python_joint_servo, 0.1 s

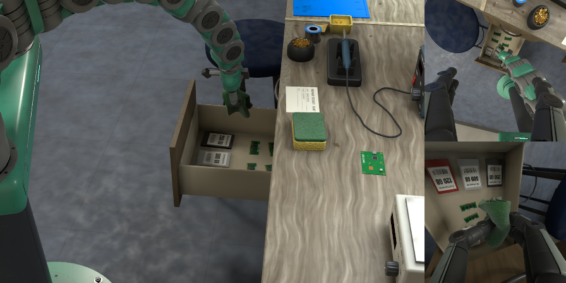R joints -57 28 13 12 11 10 -50, 652 310 571, 21 28 -94, 29 90 33, 2, tips 0 -6 143, 12 14 146, -12 13 146. L joints 14 11 -1 17 2 25 78, 641 344 978, 0 0 -100, 2 -100 0, 126, tips 0 75 145, 12 -74 147, -12 -74 147. Camera 364 -1091 1553, 12 77 -62, 99 -16 -2
right.servo_j([-0.993, 0.491, 0.233, 0.203, 0.193, 0.174, -0.873])
right.gripper.move(0.002)
right.move_thumb(0.000, -0.006, 0.143)
right.move_index(0.012, 0.014, 0.146)
right.move_middle(-0.012, 0.013, 0.146)
left.servo_j([0.239, 0.197, -0.018, 0.305, 0.030, 0.444, 1.369])
left.gripper.move(0.126)
left.move_thumb(0.000, 0.075, 0.145)
left.move_index(0.012, -0.074, 0.147)
left.move_middle(-0.012, -0.074, 0.147)

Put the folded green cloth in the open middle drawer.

right.servo_j([-0.935, 0.538, 0.174, 0.172, 0.343, 0.152, -0.986])
right.gripper.move(0.000)
right.move_thumb(0.000, 0.017, 0.129)
right.move_index(0.012, -0.009, 0.136)
right.move_middle(-0.012, -0.008, 0.136)
left.servo_j([0.239, 0.198, -0.018, 0.304, 0.031, 0.444, 1.369])
